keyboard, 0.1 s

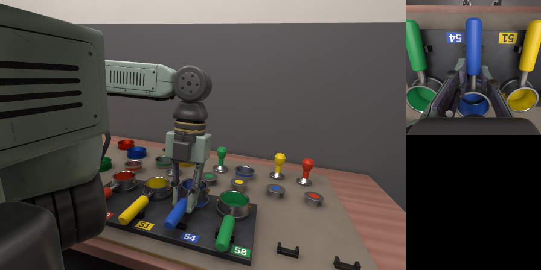R -25 267 422, -3 100 -9, -96 0 29, 23. Base. Camera 336, 2 27 96, 100 -6 0

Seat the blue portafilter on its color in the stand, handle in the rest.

> f4 x9
